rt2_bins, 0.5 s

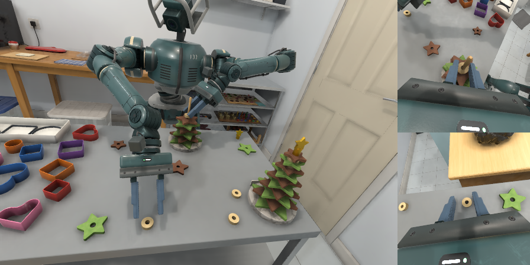R 757 -100 847, 71 9 -70, 11 -99 -1, 39. L 423 20 934, 25 -67 -70, -94 -34 0, 25. Base. Camera 1021 -86 1205, -84 22 -50, 17 98 15

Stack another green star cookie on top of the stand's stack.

0 128 128 128 128 128 128 164 128 128 124 128 128 128 163 128 128 128
